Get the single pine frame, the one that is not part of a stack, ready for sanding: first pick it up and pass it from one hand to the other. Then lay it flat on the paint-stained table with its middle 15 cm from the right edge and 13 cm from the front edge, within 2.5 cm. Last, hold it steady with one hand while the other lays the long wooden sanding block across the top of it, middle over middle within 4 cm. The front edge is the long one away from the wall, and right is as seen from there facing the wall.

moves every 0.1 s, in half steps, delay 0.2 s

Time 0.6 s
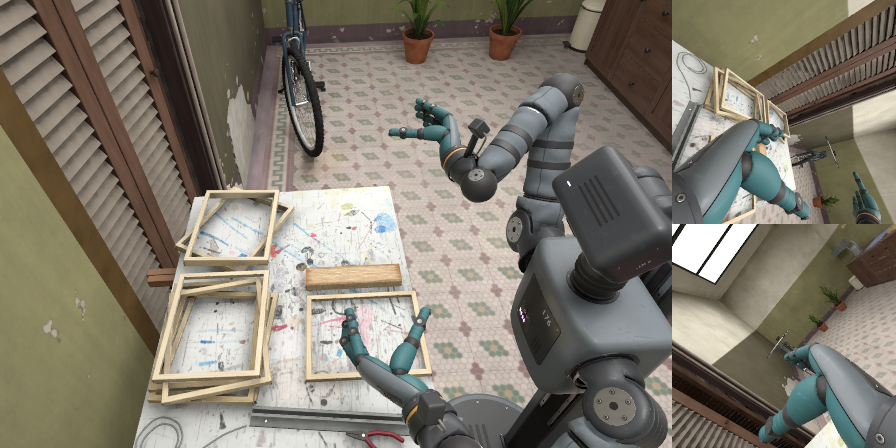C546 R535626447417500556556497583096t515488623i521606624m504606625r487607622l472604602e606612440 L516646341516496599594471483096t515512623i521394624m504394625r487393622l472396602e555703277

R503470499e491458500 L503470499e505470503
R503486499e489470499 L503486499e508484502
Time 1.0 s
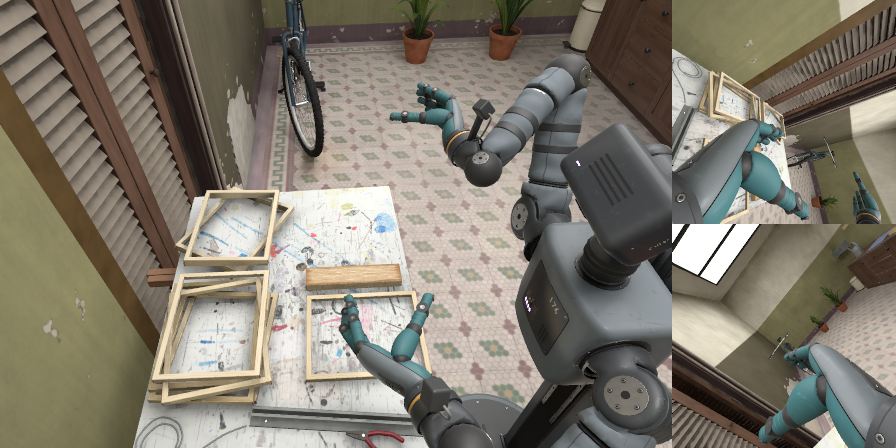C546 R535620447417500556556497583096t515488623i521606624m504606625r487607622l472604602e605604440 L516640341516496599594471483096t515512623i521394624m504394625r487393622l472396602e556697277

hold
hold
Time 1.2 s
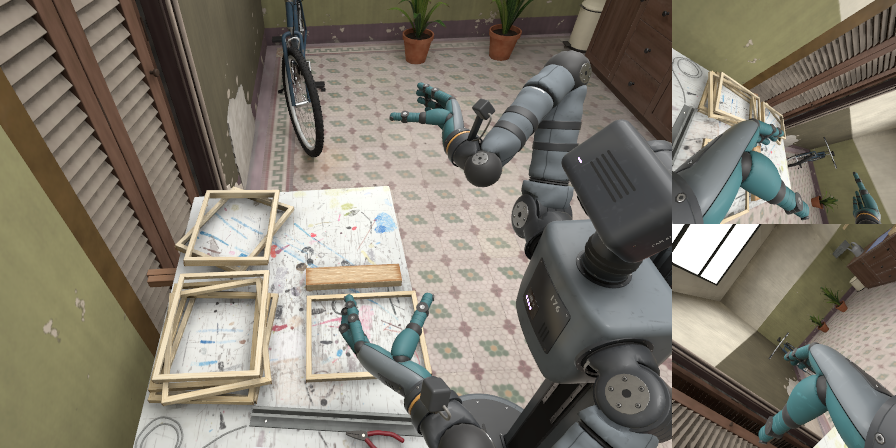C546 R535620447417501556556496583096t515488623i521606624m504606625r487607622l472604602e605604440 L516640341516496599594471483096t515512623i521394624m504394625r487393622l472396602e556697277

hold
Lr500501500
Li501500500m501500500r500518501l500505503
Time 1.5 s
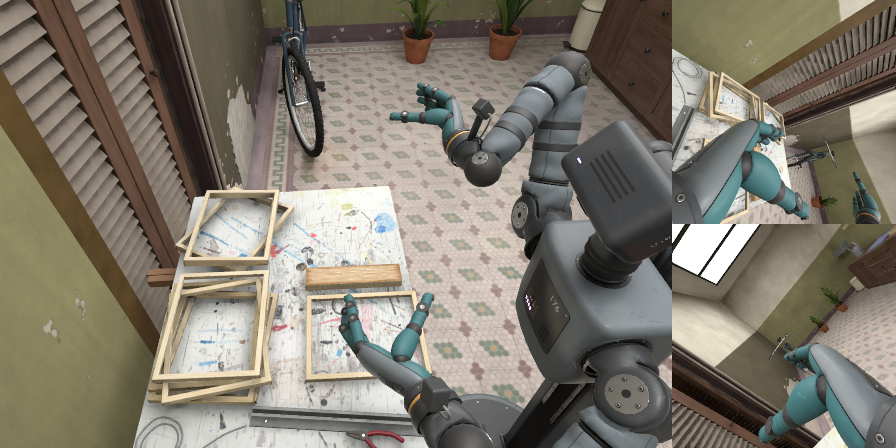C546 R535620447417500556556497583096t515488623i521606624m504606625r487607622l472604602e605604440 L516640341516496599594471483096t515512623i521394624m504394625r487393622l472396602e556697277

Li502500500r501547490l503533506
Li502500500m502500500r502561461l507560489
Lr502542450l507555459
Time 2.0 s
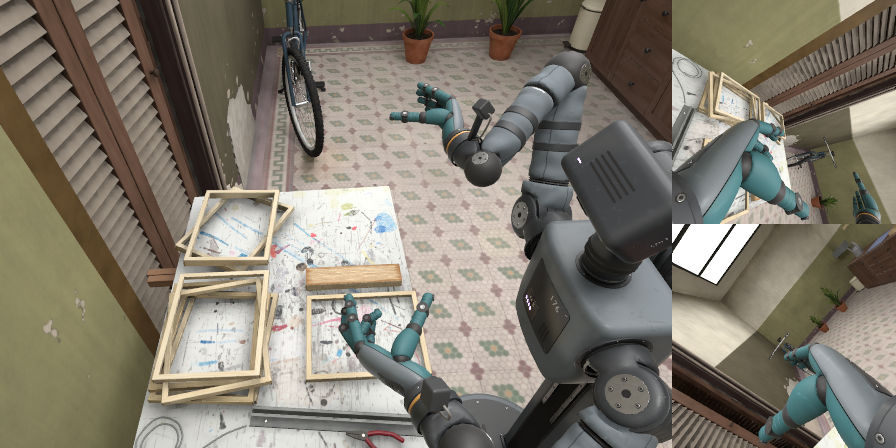C546 R535620447417500556556497583096t515488623i521606624m504606625r487607622l472604602e605604440 L516640341516496599594471483096t515512623i523395624m506394625r489454595l477448600e556697277

Ll500499491
Lr500500498l501500496
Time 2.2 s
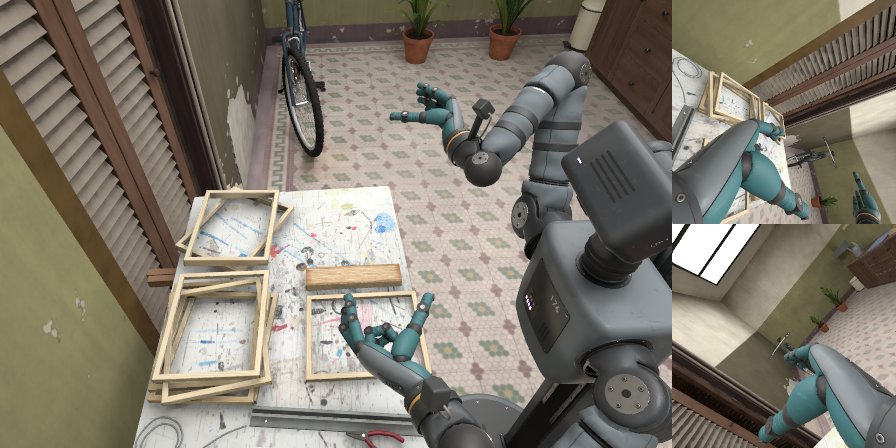C546 R535620447417500556556497583096t515488623i521606624m504606625r487607622l472604602e605604440 L516640341516496599594471483096t515512623i523394624m506394625r490459569l478462566e556697277

Rr500499500 Lr500500499l500499497
Ri501500500m501500500r500482501l500495503
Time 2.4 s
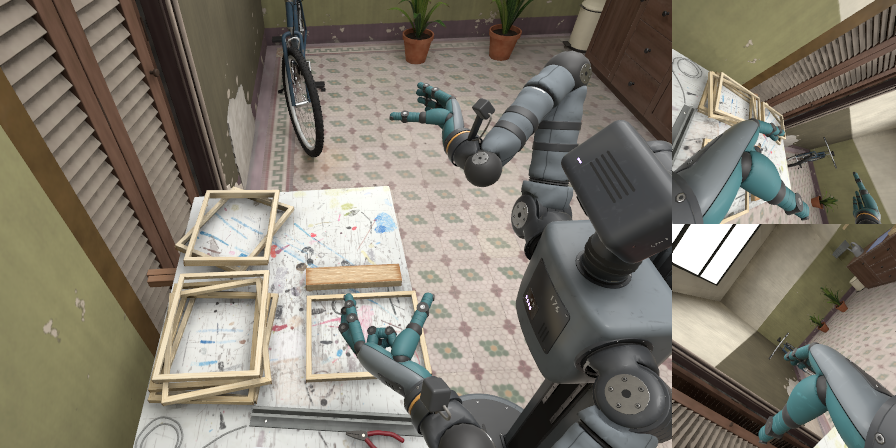C546 R535620447417500556556497583096t515488623i521606624m504606625r487607622l472604602e605604440 L516640341516496599594471483096t515512623i523394624m506394625r490460567l478461562e556697277

Ri502500500r501452490l503467506
Ri502500500m502500500r502439461l507440489
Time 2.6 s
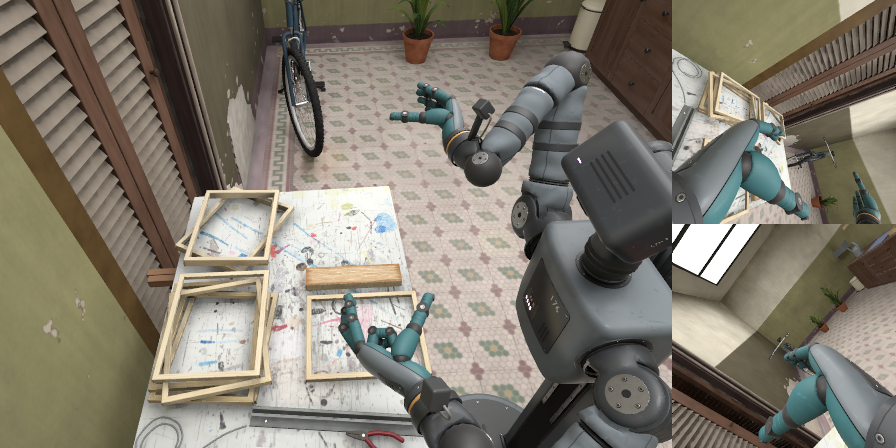C546 R535620447417500556556497583096t515488623i521606624m504606625r487605622l472604602e605604440 L516640341516496599594471483096t515512623i523394624m506394625r490460566l478461560e556697277

Rr502459450l507445459
Rr501485464l502473455
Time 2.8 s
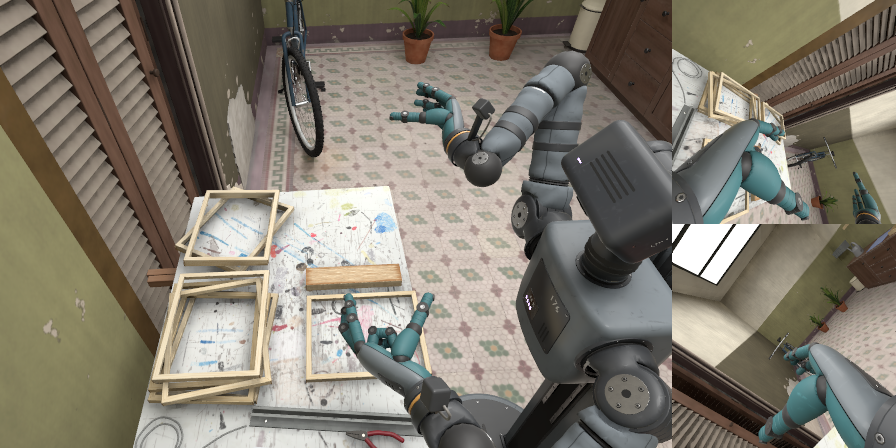C546 R535620447417500556556497583096t515488623i523605624m505606625r488568617l474580609e605604440 L516640341516496599594471483096t515512623i523394624m506394625r490460566l478461560e556697277

Rr501498482l501496474
Rl500501490
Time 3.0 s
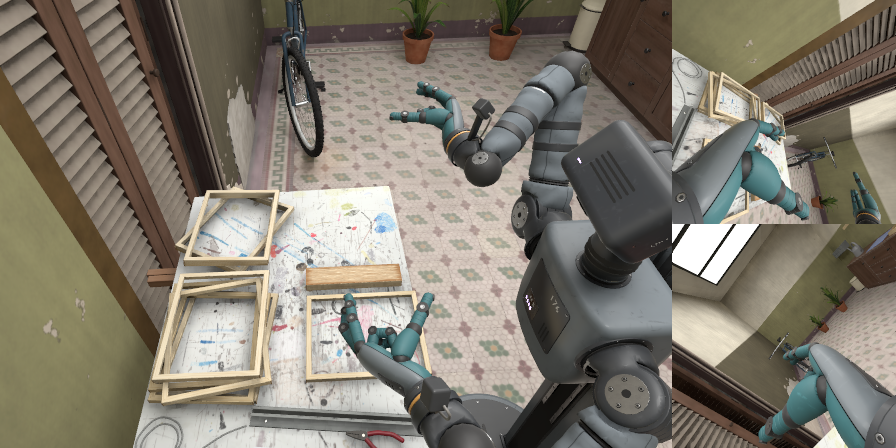C546 R535620447417500556556497583096t515488623i523605624m506606625r490541574l479538570e605604440 L516640341516496599594471483096t515512623i523394624m506394625r490460566l478461560e556697277

R502500501499500502500t500502501i500495501m500498500r500500495 Lt500498501i500505501m500502500
R502504501493498505500t500507501i500489501m500492500 L502502501498502504500t500493501i500511501m500508500
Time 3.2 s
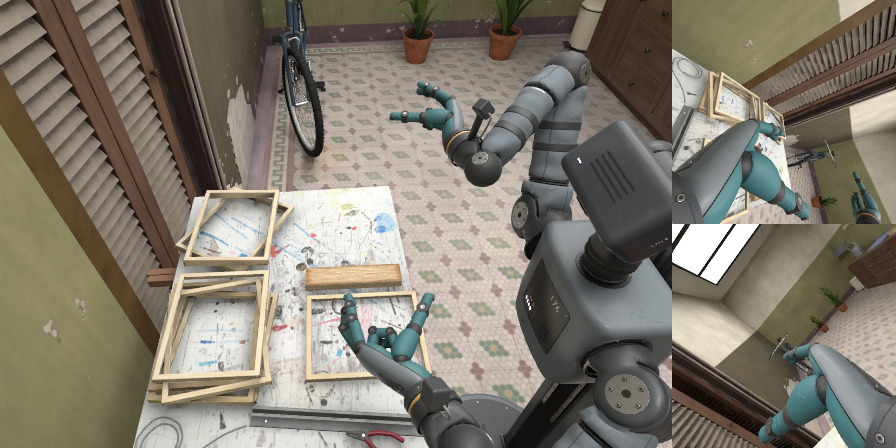C546 R535620447417500556556497583096t515488623i523606624m506606625r490540569l478539563e605604440 L516640341516496599594471483096t515512623i523394624m506394625r490460566l478461560e556697277

R501512503483494511500t500511501i500486501m500488500 L501508503495506509500t500489501i500514501m500512500
R502520505469490520500t500513501i501488500m500488500 L499514506492512514500t500488501i501512500m500512500
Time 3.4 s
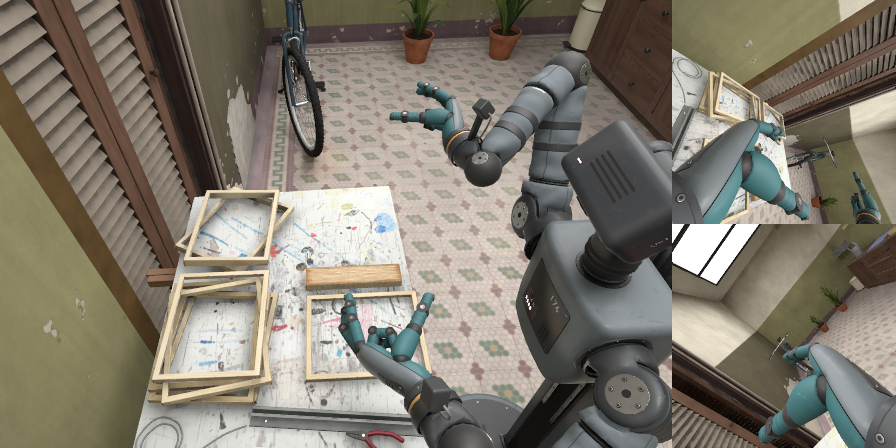C546 R535620447417500556556498583096t515489623i523602625m506605625r490540566l478539560e605604440 L516640341517496599594471483096t515511623i523398625m506395625r490460566l478461560e556697277

R502526505459488525500t500512500i501489500m500488500 L498518508488516518500t500488500i501511500m500512500
R502532505450488530500t500512500i500489500m500488500 L497524510485518524500t500488500i500511500m500512500
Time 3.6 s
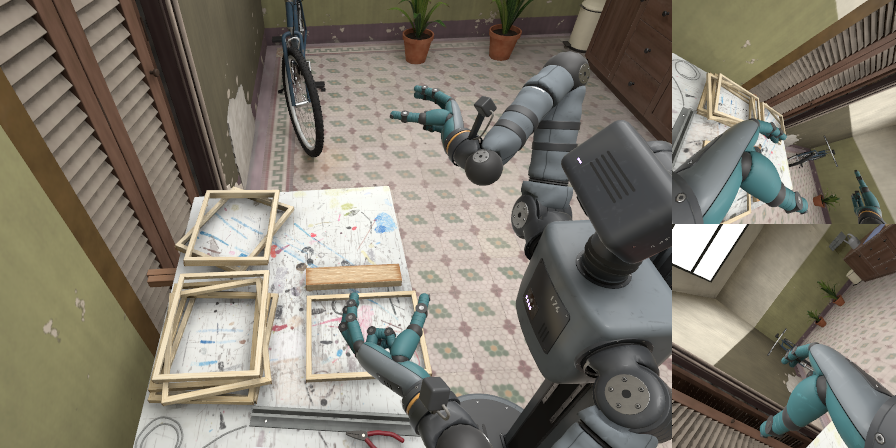C546 R534622447415500553553508584082t515497624i523592626m506596625r490540566l478539560e606607444 L515641341520499598595474481082t515503624i523408626m506404625r490460566l478461560e556697278

R500536504444486531500t500512500i500489500m500488500e520544543 L499528511485522528500t500488500i500511500m500512500
R498536504442486532500t500512500i500488500m500488500e531544535 L499532511481524531500t500488500i500512500m500512500
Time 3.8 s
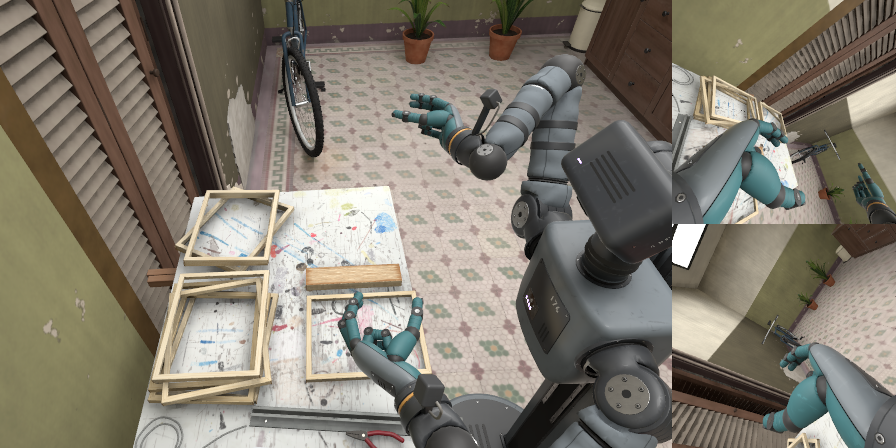C546 R534625447413500549547528584067t515505625i524585626m506589625r490540566l478539560e607611449 L515644342526506596595481475067t515495625i524415626m506411625r490460566l478461560e555697279

R498536499442486532500t500510500i500495500m500488500e528548536 L496536511480524532500t500490500i500512500m500512500
R497538496440488531500t500509500i500495500m500495500e514562546 L496538511479526534500t500490500i500506500m500512500
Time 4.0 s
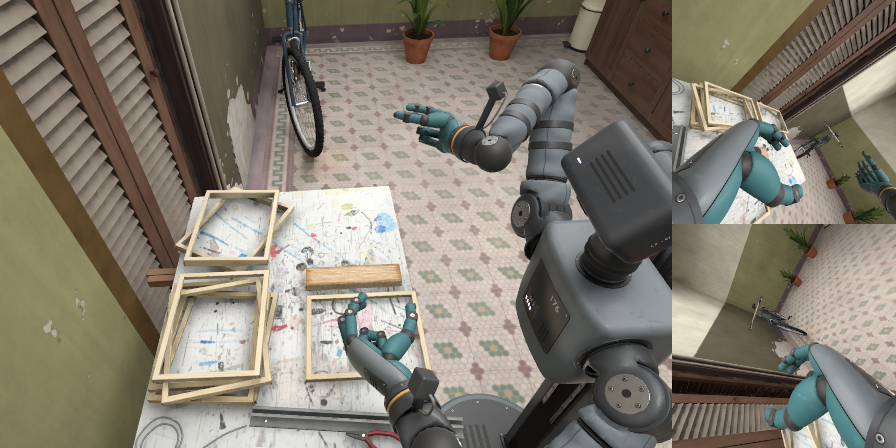C546 R534629448410499544537552577052t515512625i524578626m506581625r490540566l478539560e611616453 L515648343534515593594490468052t515488625i524422626m506419625r490460566l478461560e554697280

R496540495437490527500t500502500m500496500e496580553 L498540512479526534500t500491500i500505500m500505500
R492544493435492524500t500503500e481590551 L498542512480526532500t500497500m500504500
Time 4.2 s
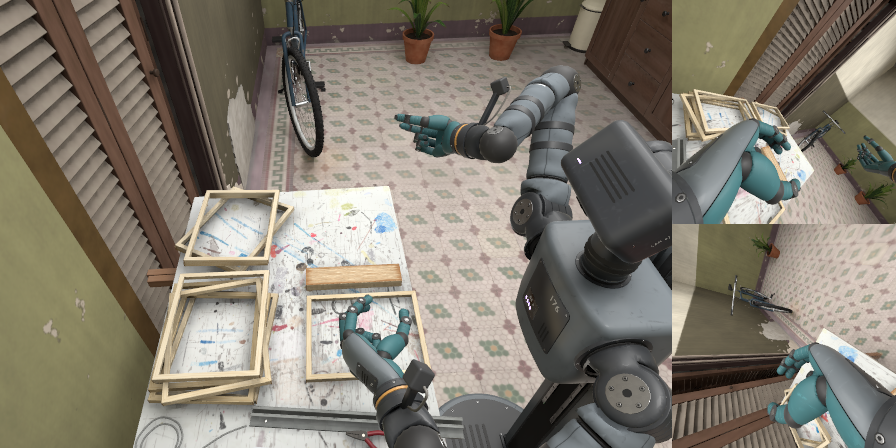C546 R533634447408498540526572564039t515519625i524573626m506573625r490540566l478539560e613623458 L514652344540527588591498459038t515481625i524430626m506427625r490460566l478461560e552696282

R491546491437494520500t500504499i500496499m500496499l501501499e479590543 L499542511482526533500t500496500
R490548485438498514500t500501500i500499500m500499500l501500500e481574531 L500542512482526533500t500496499i500503499m500504499r500500499
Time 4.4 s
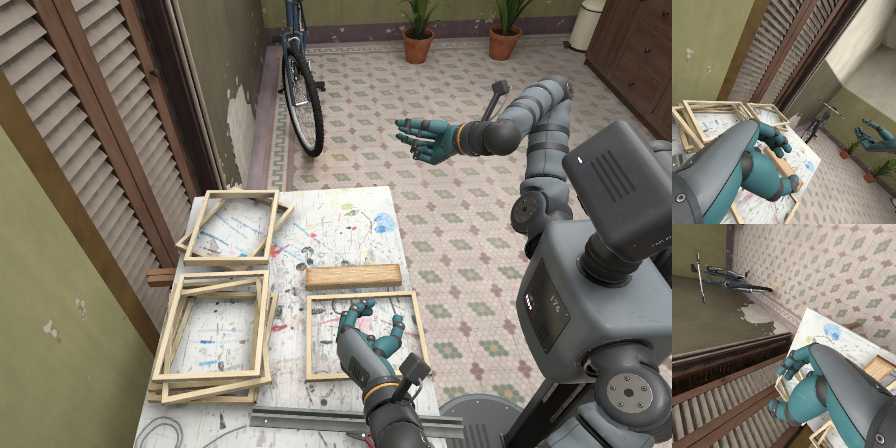C546 R532638447407498537516588544036t515521625i524571626m506572625r490540566l478539560e611634464 L514658346544539581586506450029t515476625i524432626m506431625r490460566l478461560e551695283

R490548481438500510500t500501500e493556517 L501542510481524531500t500498500i500500499m500501500r500500499
R487550477436502504500e504540509 L501546510480524532500i500499500r500499500
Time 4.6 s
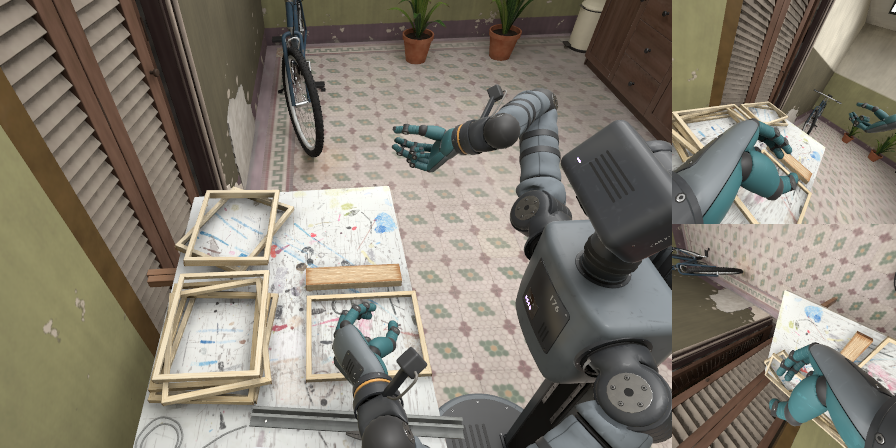C546 R531644446406500535508597521031t515524624i524569625m506570625r490540566l479539559e609643468 L514663347547550573579513440026t515475625i524433626m506433625r490460566l478461560e550694285

R485550474434502500500e512526502 L501550510480524532500r500500501
R482548470433506498500 L501554510480526532500
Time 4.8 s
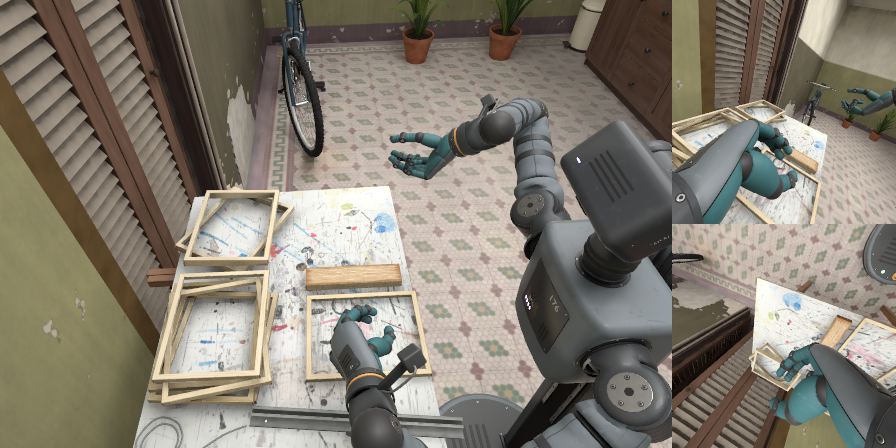C546 R529650443406506535506600497032t515523624i524570626m506570625r490540566l479539560e609647469 L514668348546561564571517432024t515473624i524434625m506434625r490460566l478461560e549694286

R481544467433510493500 L501556510481526535500
R481542467434512491500 L501560510481526535500
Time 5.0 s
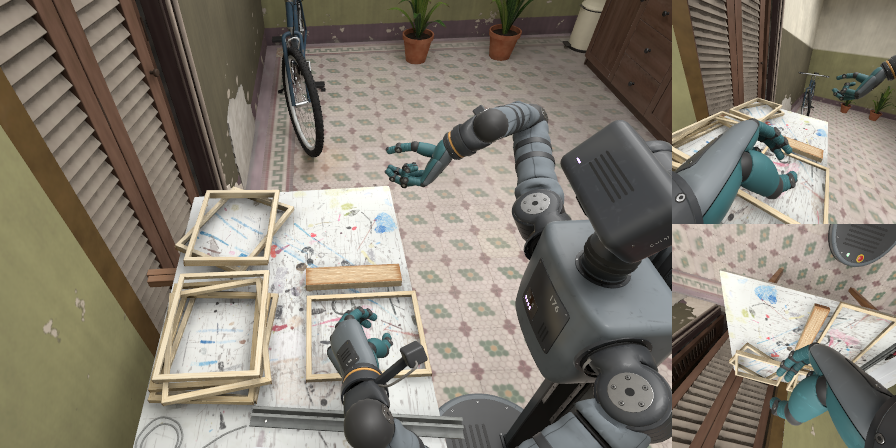C546 R527656440407516533506595471032t515524624i524570626m506570625r490540566l479539560e611649469 L513675349544571554562520424025t515474625i524433625m506434625r490460566l478461560e548693287

R481538464435512490500 L503562511480526532500
R482532463435514485500 L503564511480526532500
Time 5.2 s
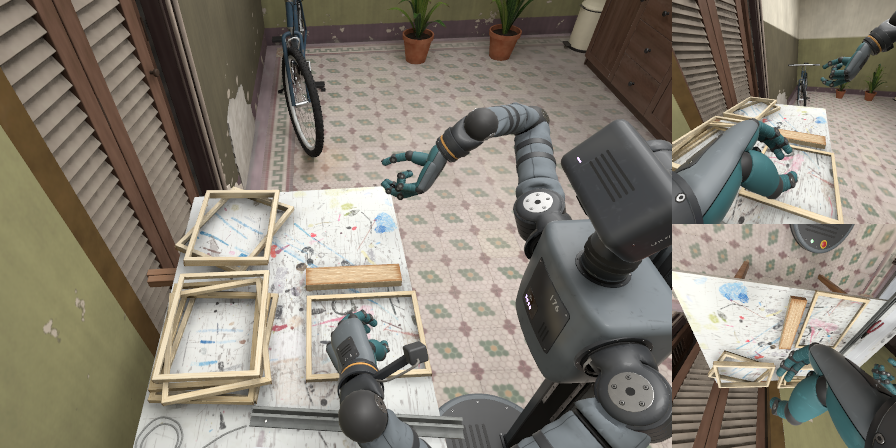C546 R524661437409527532507584447032t515524624i524570626m506570625r490540566l479539560e611650469 L513682350539581544551521417025t515474625i524433625m506434625r490460566l478461560e548694288

R482530463437516482500 L504566509479526534500
R480528462438518480500 L504566509480524532500
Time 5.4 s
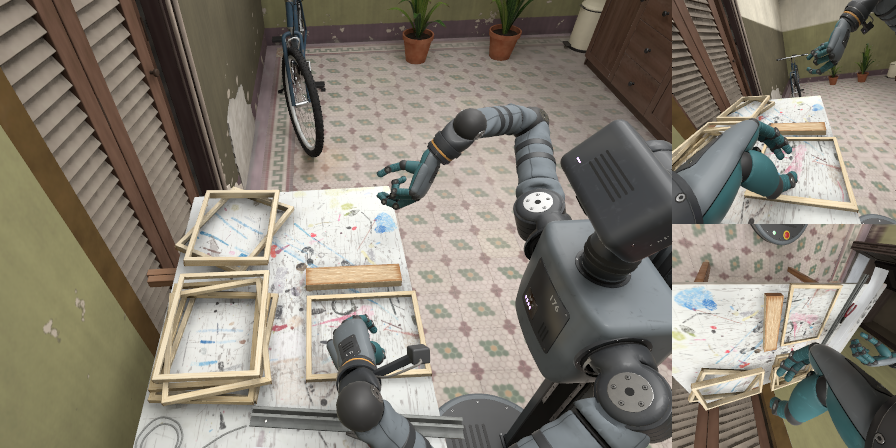C546 R522666433412539528507568427032t515524624i524570626m506570625r490540566l479539560e610651470 L513689351532588534539520410025t515474625i524433625m506434625r490460566l478461560e548695289

R480526462439520478500 L505566507484524530500
R482522463442520477500 L503560506486522526500
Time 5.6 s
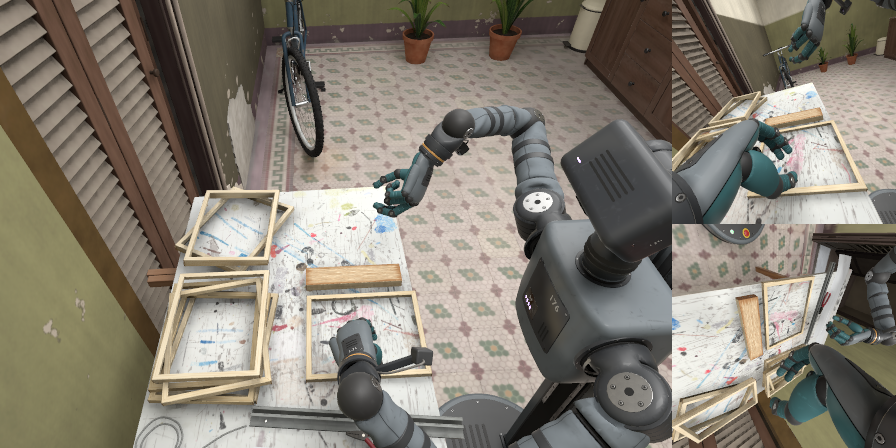C546 R520670429418552523506547412032t515524624i524570626m506570625r490540566l479539560e607651470 L513697352523594523528517405025t515474625i524433625m506434625r490460566l478461560e549697289

R484520466444520477500 L504552505488518523500
R487516470452518479500 L504544505489514519500
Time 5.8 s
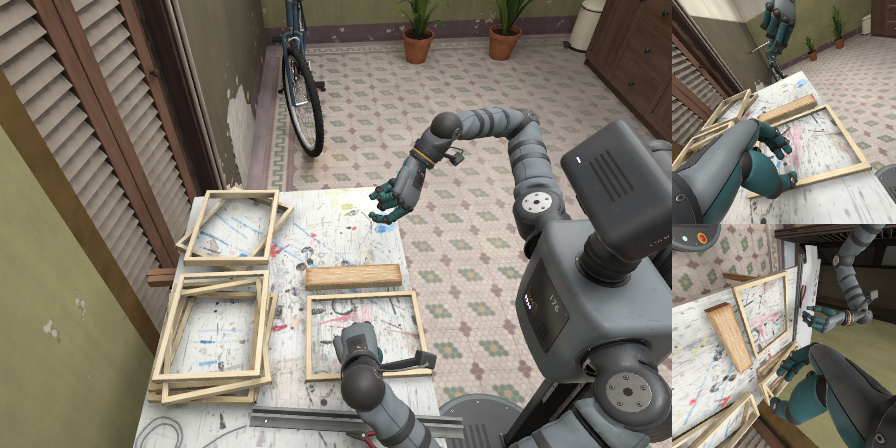C546 R517673424425564516501525403032t515524624i524570626m506570625r490540566l479539560e605652471 L513705353515598516517513402025t515474625i524433625m506434625r490460566l478461560e550698290

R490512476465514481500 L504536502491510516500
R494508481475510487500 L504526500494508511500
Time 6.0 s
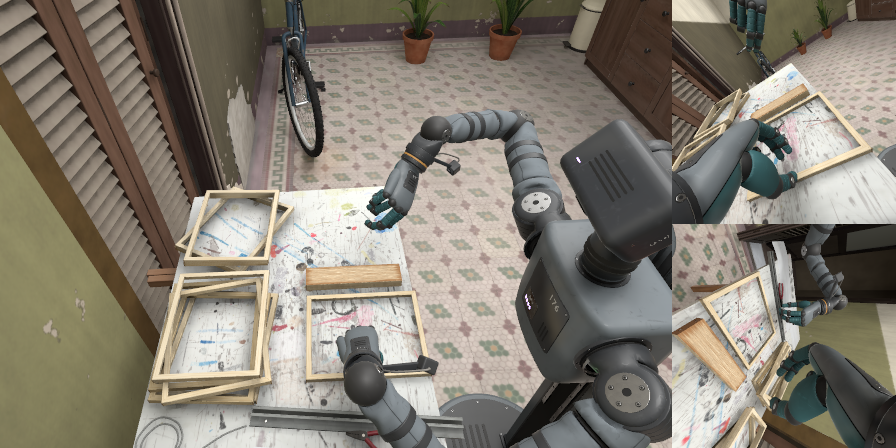C546 R516676420432573507495505400032t515524624i524570626m506570625r490540566l479539560e603653471 L512710353507599510510509401025t515474625i524433625m506434625r490460566l478461560e552700290

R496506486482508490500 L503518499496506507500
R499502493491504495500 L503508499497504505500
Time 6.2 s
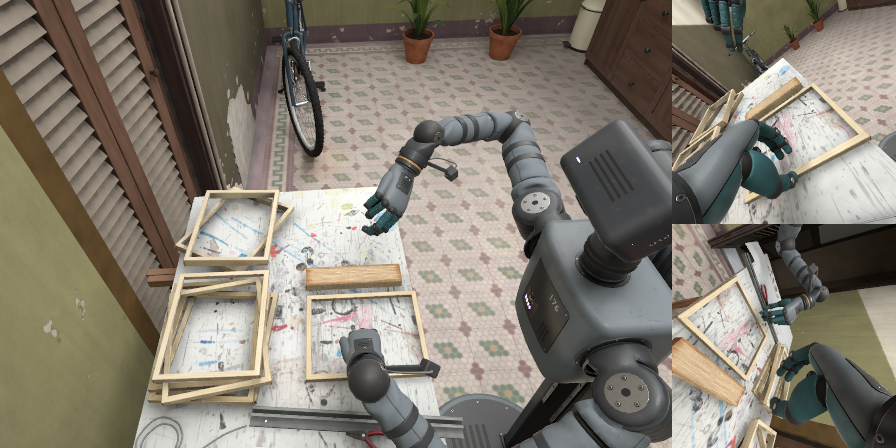C546 R515677418438578501490493401032t515524624i524570626m506570625r490540566l479539560e601654471 L512714353502600507506507400025t515474625i524433625m506434625r490460566l478461560e552701289

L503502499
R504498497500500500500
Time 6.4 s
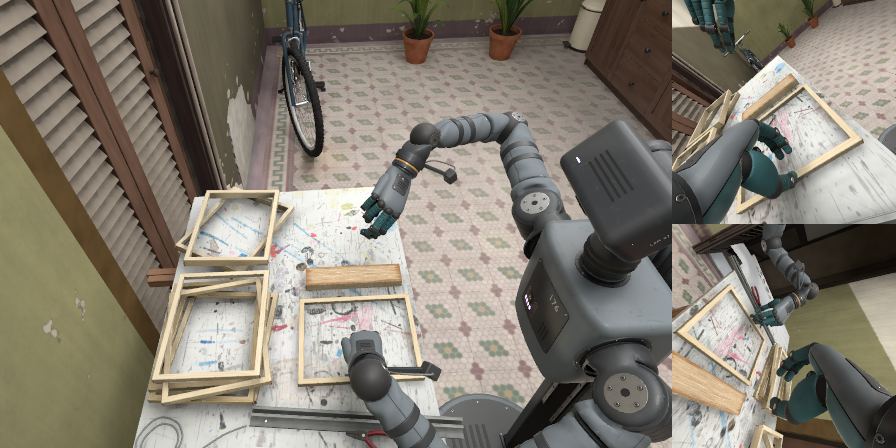C546 R514678417440580498487488402032t515524624i524570626m506570625r490540566l479539560e601654471 L512716353500600505503505400025t515474625i524433625m506434625r490460566l478461560e553701289

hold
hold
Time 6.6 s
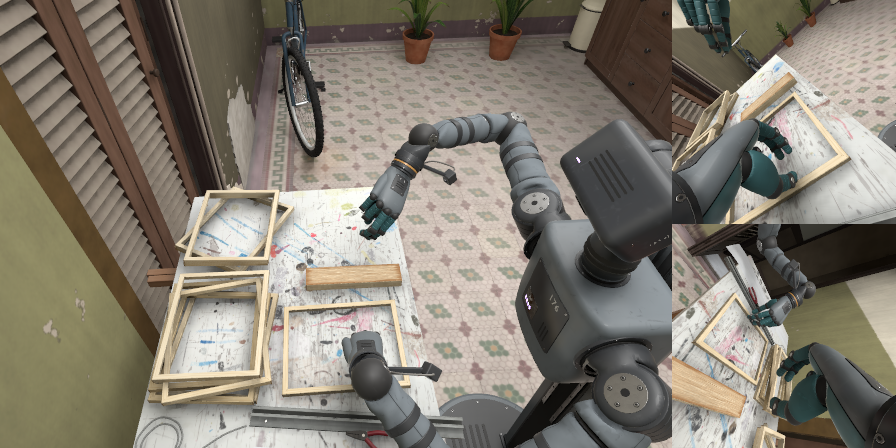C546 R514678417440580498487487402032t515524624i524570626m506570625r490540566l479539560e601654471 L512716353499600505503505400025t515474625i524433625m506434625r490460566l478461560e553701289

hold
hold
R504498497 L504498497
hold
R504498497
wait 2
